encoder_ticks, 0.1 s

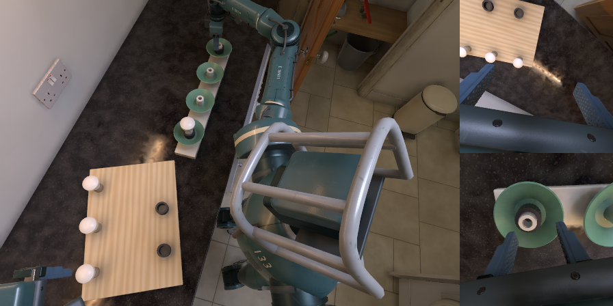R joints 61 115 -76 64 -75 84 140, 124 -766 122, -2 -2 -100, 18 98 -3, 54. L joints 152 5 -135 51 -24 110 -148, 446 102 476, 0 0 -100, 0 100 0, 110. Torso joints 422. Base. Camera 227 49 903, -11 -38 -92, -99 12 7
2746,3356,1181,2773,1189,3000,3641,54,3777,2102,517,2624,1772,3299,363,110,422,0,0,2048

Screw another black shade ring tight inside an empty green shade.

2738,3368,1231,2887,1170,3017,3527,54,3776,2101,517,2622,1772,3300,363,110,421,0,0,2048
